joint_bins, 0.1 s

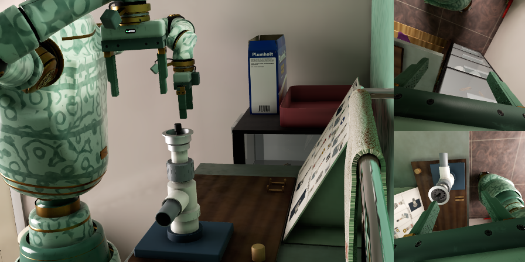R joints 149 79 -110 111 -132 148 60, 384 -422 338, 1 0 -100, -100 -6 -1, 80. L joints 105 53 -96 135 123 -104 115, 364 191 153, 0 0 -100, 0 100 0, 110. Torso joints 269. Base. Camera 634 -1375 514, -15 95 -26, 99 14 -6

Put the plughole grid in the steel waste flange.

133 131 126 131 122 136 122 185 128 128 128 128 128 128 128 255 128 128 128 128
